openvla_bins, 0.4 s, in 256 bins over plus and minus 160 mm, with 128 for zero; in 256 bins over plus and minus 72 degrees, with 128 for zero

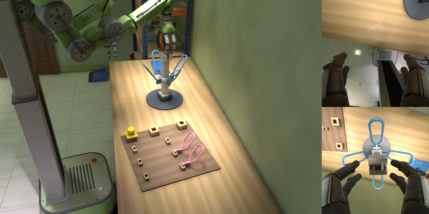R 25 -306 1460, -1 81 58, -44 -53 73, 72, tips 19 -44 146, 18 44 146, -18 44 146, -18 -44 146. L -296 -331 1632, -1 81 58, 33 55 -76, 126, tips 18 74 147, 18 -74 147, -18 -74 147, -18 74 147. Base. Camera 1737, 1 -81 -59

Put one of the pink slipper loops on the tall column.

124 170 74 128 129 129 83 128 142 128 128 113 128 128 114 128 128 142 128 128 128 128 128 128 128 255 128 128 128 128 128 128 128 128 128 128 128 128 128 128 128
